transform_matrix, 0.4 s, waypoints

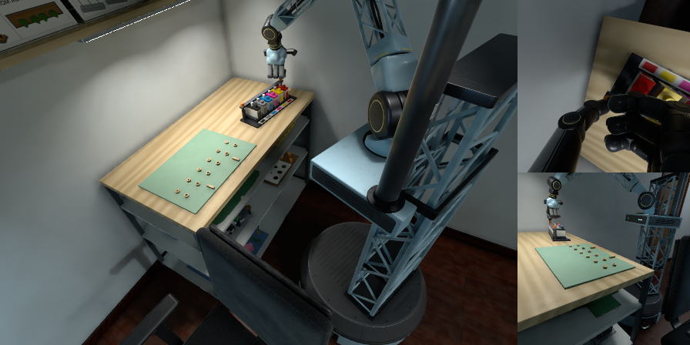R 842 -224 954, 20 -29 -93, -53 77 -36, 0, tips 0 0 176, 30 14 133, 0 15 132, -30 14 133. Base. Camera -237 684 1606, 60 -38 -70, -61 -79 -9
matrix: -0.822 -0.533 0.200 0.842 -0.570 0.767 -0.294 -0.224 0.003 -0.356 -0.935 0.954; gripper: 0.000; thumb: 0.000 0.000 0.176; index: 0.030 0.014 0.133; middle: 0.000 0.015 0.132; ring: -0.030 0.014 0.133
base: 0.000 0.000 0.000

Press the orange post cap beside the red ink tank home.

matrix: -0.822 -0.533 0.201 0.841 -0.570 0.767 -0.296 -0.224 0.004 -0.357 -0.934 0.945; middle: 0.000 0.014 0.132; ring: -0.030 0.015 0.133
